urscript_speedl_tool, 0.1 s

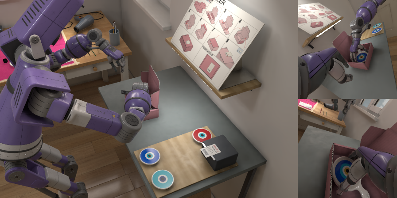R -54 1066 1161, -7 100 3, 16 -1 99, 96, tips 15 -13 123, 21 107 124, 4 107 125, -12 103 122. L -166 940 1297, 19 98 -10, -87 21 45, 14, tips 15 -26 124, 15 -67 125, 7 -43 75, -10 -40 66. Base. Camera 1891, 0 66 75, 100 0 0

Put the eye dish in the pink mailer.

speedl(in_tool([-0.007, -0.005, 0.026, 0.00, 0.00, 0.00]), a=5) # right
rq_move(16) # right
set_thumb([0.000, 0.000, 0.000]) # right
set_index([0.000, 0.000, 0.000]) # right
set_middle([0.000, 0.000, 0.000]) # right
set_ring([0.000, 0.000, 0.000]) # right
speedl(in_tool([0.000, 0.000, 0.000, 0.00, 0.00, 0.00]), a=5) # left
rq_move(219) # left
set_thumb([0.000, 0.000, 0.000]) # left
set_index([0.000, 0.000, 0.000]) # left
set_middle([0.000, 0.000, 0.000]) # left
set_ring([0.000, 0.000, 0.000]) # left
set_base([0.000, 0.000, 0.00])
